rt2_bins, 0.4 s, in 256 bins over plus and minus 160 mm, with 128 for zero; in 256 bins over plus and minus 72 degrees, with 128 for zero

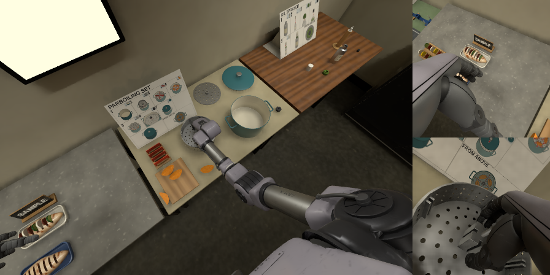R 581 -241 53, 0 0 -100, 100 -5 0, 56, tips 15 11 124, 24 82 125, 5 83 125, -11 40 66, -27 38 60. L 426 385 446, 3 -51 -86, -47 -77 44, 96, tips 15 12 123, 26 -105 124, 5 -106 125, -16 -106 122, -40 -102 103. Base. Head -35 66. Camera 209 -34 933, 33 -23 -91, -57 -82 0

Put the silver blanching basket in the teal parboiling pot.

0 128 128 128 128 128 128 133 128 132 128 128 124 128 128 124 128 128 128 128 128 128 128 128 128 128 128 128 128 0 128 128 128 128 128 128 128 128 128 128 128 128 128 128 128 128 128 128 128 128
